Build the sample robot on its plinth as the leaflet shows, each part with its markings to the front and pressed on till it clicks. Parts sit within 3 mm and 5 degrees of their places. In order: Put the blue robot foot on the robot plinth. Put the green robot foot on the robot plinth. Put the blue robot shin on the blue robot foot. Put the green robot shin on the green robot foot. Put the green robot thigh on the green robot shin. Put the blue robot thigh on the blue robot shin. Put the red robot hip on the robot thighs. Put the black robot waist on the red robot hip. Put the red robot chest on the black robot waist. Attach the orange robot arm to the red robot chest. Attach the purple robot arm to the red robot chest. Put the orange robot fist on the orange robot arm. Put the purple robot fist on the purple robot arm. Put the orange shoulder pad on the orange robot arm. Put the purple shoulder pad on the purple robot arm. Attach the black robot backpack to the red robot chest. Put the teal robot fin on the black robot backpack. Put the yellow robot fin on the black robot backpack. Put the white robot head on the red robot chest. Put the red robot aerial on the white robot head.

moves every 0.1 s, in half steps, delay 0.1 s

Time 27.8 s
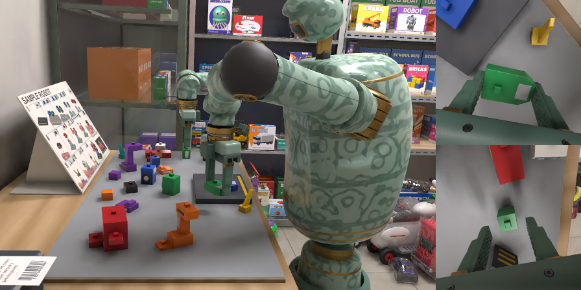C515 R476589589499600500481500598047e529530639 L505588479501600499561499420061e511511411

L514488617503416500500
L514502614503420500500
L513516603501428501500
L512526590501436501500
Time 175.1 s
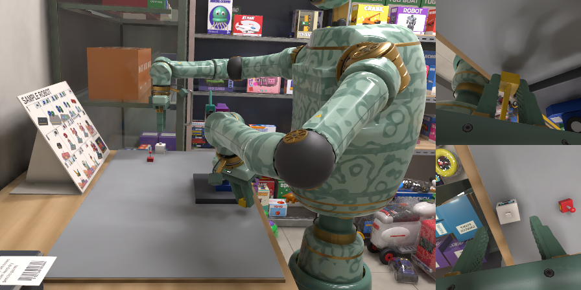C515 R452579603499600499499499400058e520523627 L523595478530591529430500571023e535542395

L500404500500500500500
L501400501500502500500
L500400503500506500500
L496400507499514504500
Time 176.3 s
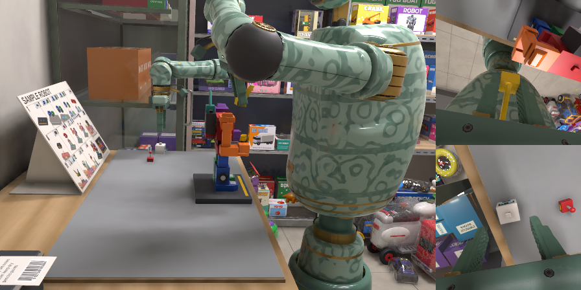C515 R452579603499600499499499400058e520523627 L516534485524597510483495598023e514501412

L480488526494556509500
L479496524494556506500
L480500523493554504500
L482500524493556504500
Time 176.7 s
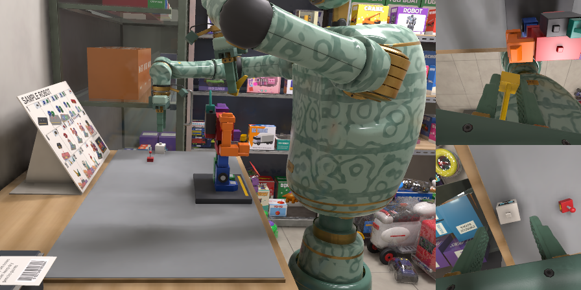C515 R452579603499600499499499400058e520523627 L511530491519598496526499597023e511490423

L480502526493556501500
L482506524492556500500
L482512524490556499500
L479516524489556494500
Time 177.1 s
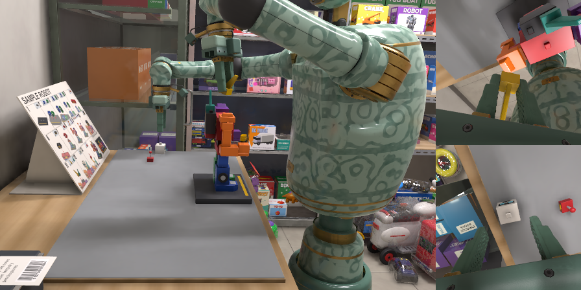C515 R452579603499600499499499400058e520523627 L506530496514597482564505577023e511482435

L479518524489556492500
L480520526489554492500
L482520524489552492500
L485518521490548490500
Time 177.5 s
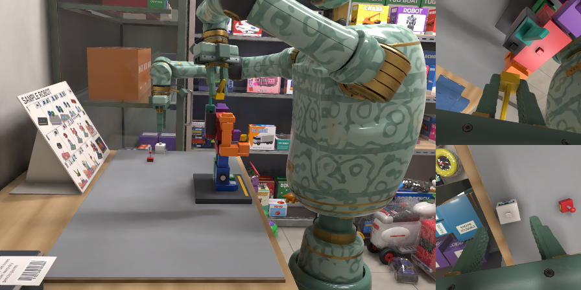C515 R452579603499600499499499400058e520523627 L502535502509595469590505542023e511477448

L485518518490540490500
L490518513493530493500
L496514507496518496500
L497510503
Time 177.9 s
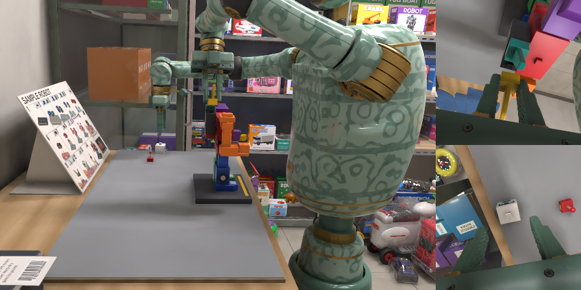C515 R452579603499600499499499400058e520523627 L498539506505591460599500513023e512476459

L500506500
hold
hold
hold
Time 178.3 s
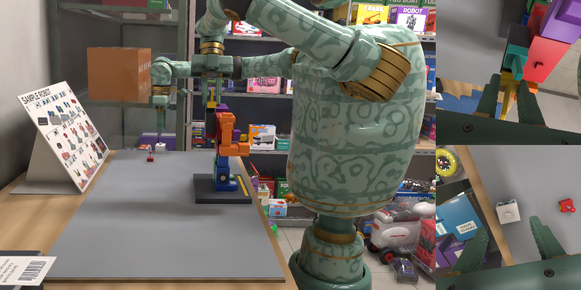C515 R452579603499600499499499400058e520523627 L498541506504591459600500510023e512477460

hold
L500502503
L500504503500502500500
L501504501
L501504501500500500500
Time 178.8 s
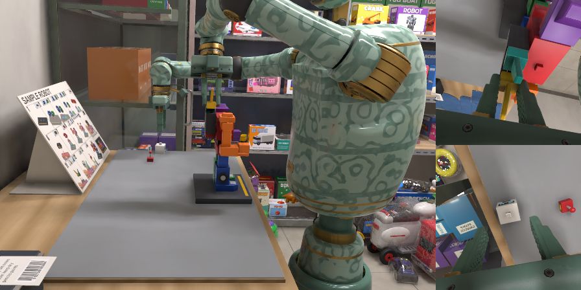C515 R452579603499600499499499400058e520523627 L498541507504591459600499509023e511477460

L500506500
L501506499
L501508499
L501508499
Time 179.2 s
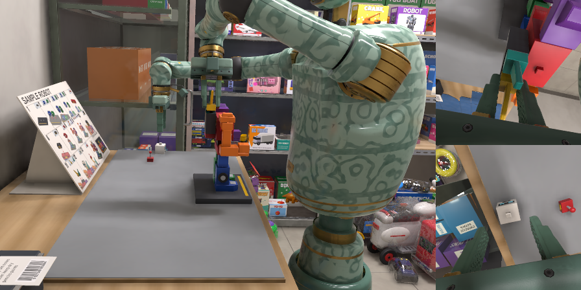C515 R452579603499600499499499400058e520523627 L498543507504591459600500509023e511478460

hold
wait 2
L501498501
L501500501
L501504499
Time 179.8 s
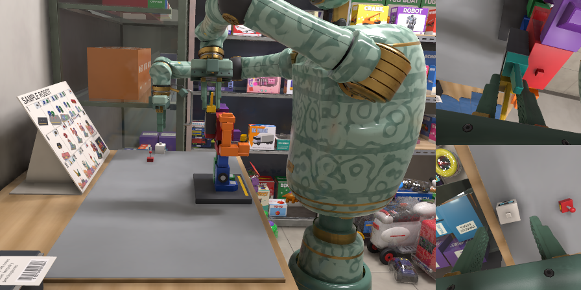C515 R452579603499600499499499400058e520523627 L498544507504591459600499509023e511479460

L501510499
L500510500
hold
L503500500
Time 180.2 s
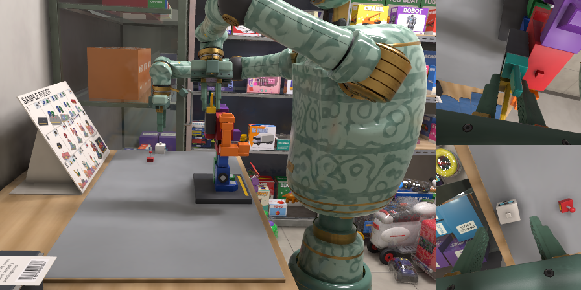C515 R452579603499600499499499400058e520523627 L498544507504591459600499509023e511479461

L503494500
L500494500
R503498500
hold
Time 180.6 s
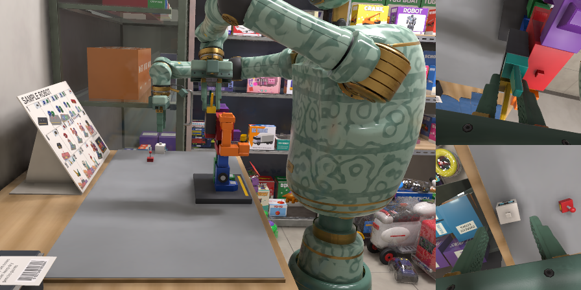C515 R451579603499600499499499400058e520523627 L498544507504591459600499509023e511479460

hold
L501494501500500500514
hold
hold
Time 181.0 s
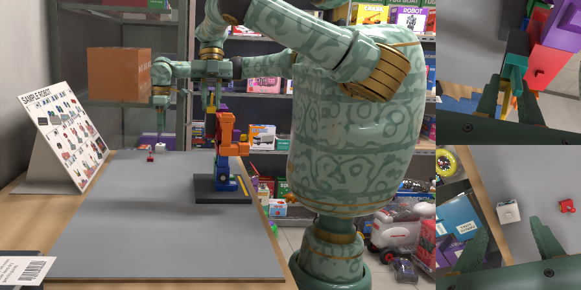C515 R452579603499600499499499400058e520523627 L498544507504591459600499509025e511479460

hold
hold
hold
R513502493 L501486499e499502496
R527506487501498501500e518522513 L501470499e506488497
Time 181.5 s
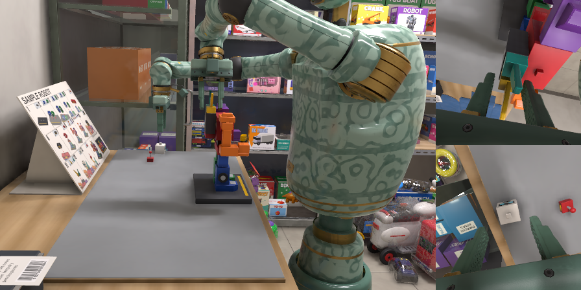C515 R452579602499600499499499400058e520523627 L498543507504591459600499509037e511479461

R545510480501490501500e530536518 L500448497
R558514473499480501500e537534522 L497430492503500500500
R549512476499464501500e530518518 L489430477510500501500
R530508484501448501500 L476444459516500501500
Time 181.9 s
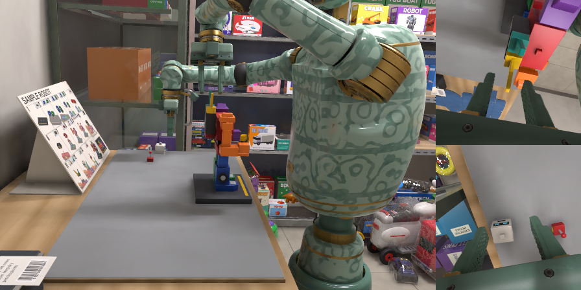C515 R462582598498600499510499401058e526529631 L497531506504592461600499509037e514473459

R510504493501434501500 L460476438524500501500
R497500500501424501500 L451508424531500503500
R494498500501420501500 L447532417534500503500
R494498503503422503500 L450546420534500503500
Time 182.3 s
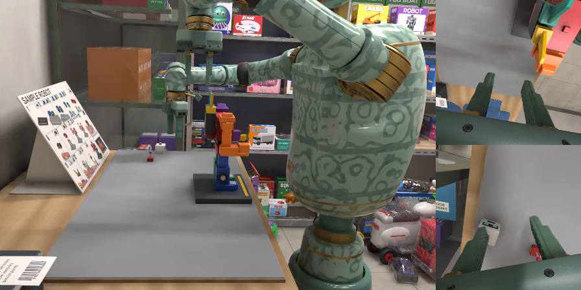C515 R464583597497600499559501420058e529528633 L487528491502598480600499509037e514473439

R496498504503422503500 L460550435525500503500
R494498503503422503500 L471546452518500501500
R494500506503422503500 L484534473511500503500
R494500503503422503500 L494520489504500501500
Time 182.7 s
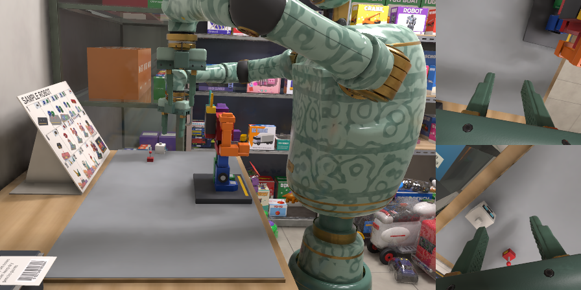C515 R462583597495600499595505468058e528526633 L479539478501600499600499509037e515485418

R494498503504422504500
R494498503506420503500
R494498503506422503500
R494500503506422503500 L500500500
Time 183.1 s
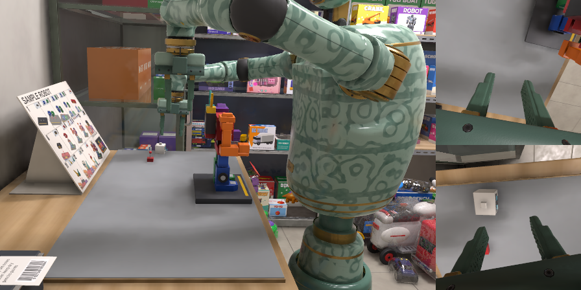C515 R461582598492600499596507529058e528524633 L479541478501600500600499509037e516487416

R494498503506422503500
R494498503506422503500
R494498503507422504500
R494500503507422504500
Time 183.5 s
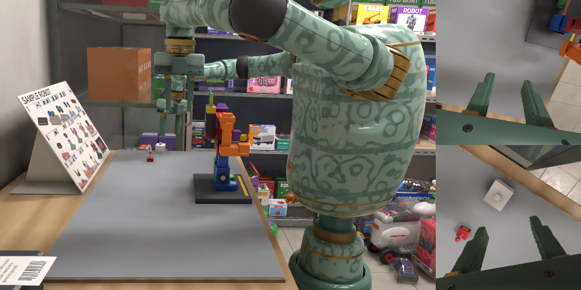C515 R459582599490600499562507578058e528522633 L479541478501600500600499509037e516487416

R494500503509422503500
R494498503509422503500
R494498503509422503500
R494500503509422503500
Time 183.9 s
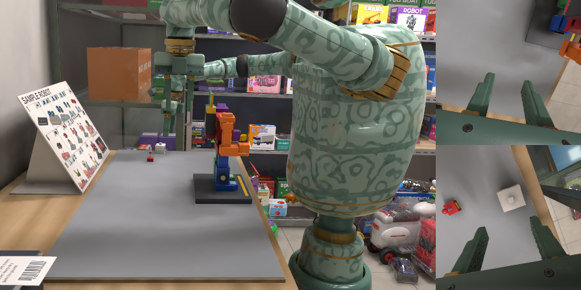C515 R458583599488599499506501600058e528520633 L479541478501600500600499509037e516487416

R494500503509422503500
R494502503509422503500
R494502503511424503500
R494504503511422503500
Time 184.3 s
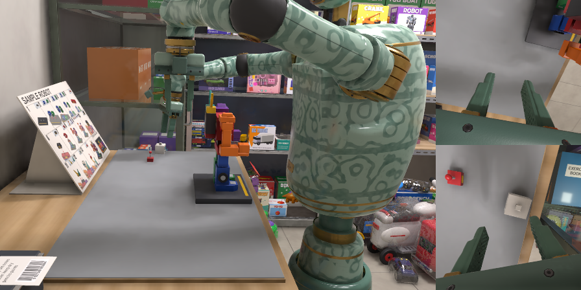C515 R456583600486599499448494585058e528519633 L479541478501600500600499509037e515487416

R494504503511420503500
R494504503511422503500
R494504503511422503500
R496504501511422503500
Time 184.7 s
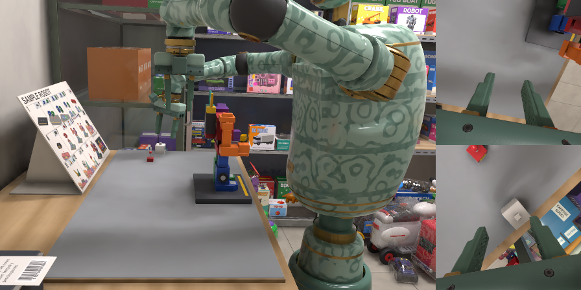C515 R455584601484599499409486540058e527518633 L479541478501600500600499509037e515487416

R496504501511422503500
R494506503514422503500
R494504503514424503500e494488497
R494504503514422503500
